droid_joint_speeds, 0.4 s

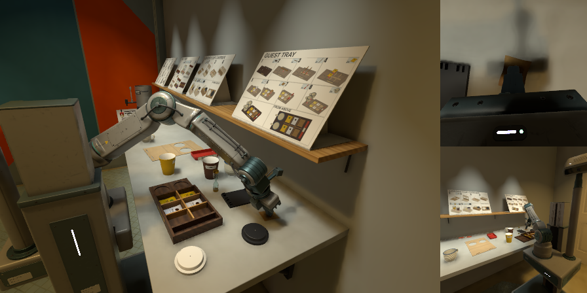R joints 106 51 -34 80 63 50 97, -281 -591 767, 6 -45 -89, -99 -14 0, 0. Torso joints 354. Base. Camera -744 -148 1264, 83 -42 -37, -45 -89 2

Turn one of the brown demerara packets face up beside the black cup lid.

[-0.04, -0.02, -0.02, 0.02, -0.10, 0.06, -0.01, 1.00, 0.000, 0.000, 0.000, 0.000]
